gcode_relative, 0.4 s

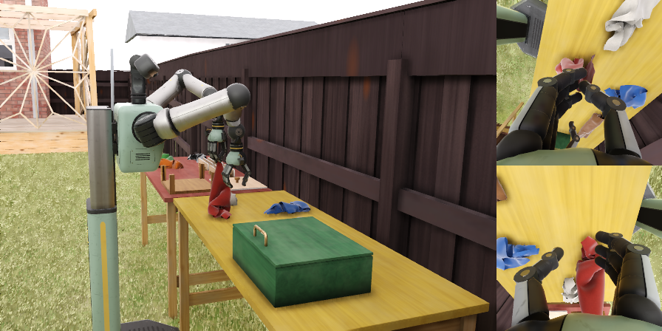R 463 -88 185, 1 0 -100, -100 -1 -1, 49, tips 0 -34 145, 23 33 146, 0 33 147, -23 33 147. L 434 123 261, -1 1 -100, 94 35 -1, 0, tips 0 8 145, 23 2 145, 0 -7 149, -23 0 145. Base. Camera -171 -2020 634, 33 93 -18, 94 -33 1

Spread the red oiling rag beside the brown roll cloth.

T1 G91 G1 X0.2 Y-0.1 Z-0.1 A0.0 B0.0 C0.0 S49.8
T2 G91 G1 X0.3 Y0.1 Z-0.2
